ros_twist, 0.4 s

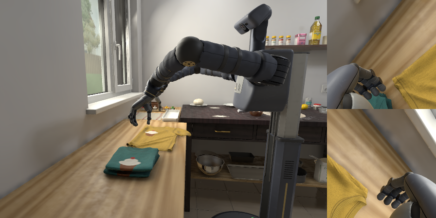R 599 -262 982, -16 -21 -97, 99 0 -16, 46, tips 15 16 124, 21 77 125, 4 77 125, -12 78 121, -28 80 109. L 598 114 983, -16 21 -97, -99 0 16, 46, tips 15 -16 124, 21 -78 126, 4 -77 125, -12 -78 122, -28 -80 109. Base. Camera 377 980 1206, 13 -98 -17, -99 -13 0

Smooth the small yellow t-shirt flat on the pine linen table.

right_twist: {linear: {x: -0.105, y: 0.003, z: 0.008}, angular: {x: -0.01, y: -0.12, z: -0.01}}
right_gripper: {position: 0.046}
right_thumb: {thumb_x: 0.000, thumb_y: 0.000, thumb_z: 0.000}
right_index: {index_x: 0.000, index_y: 0.000, index_z: 0.000}
right_middle: {middle_x: 0.000, middle_y: 0.000, middle_z: 0.000}
right_ring: {ring_x: 0.000, ring_y: 0.000, ring_z: 0.000}
right_little: {little_x: 0.000, little_y: 0.000, little_z: 0.000}
left_twist: {linear: {x: -0.103, y: 0.002, z: 0.009}, angular: {x: 0.01, y: -0.12, z: 0.00}}
left_gripper: {position: 0.047}
left_thumb: {thumb_x: 0.000, thumb_y: 0.000, thumb_z: 0.000}
left_index: {index_x: 0.000, index_y: 0.000, index_z: 0.000}
left_middle: {middle_x: 0.000, middle_y: 0.000, middle_z: 0.000}
left_ring: {ring_x: 0.000, ring_y: 0.000, ring_z: 0.000}
left_little: {little_x: 0.000, little_y: 0.000, little_z: 0.000}
cmd_vel: {linear: {x: 0.000, y: 0.000}, angular: {z: 0.000}}
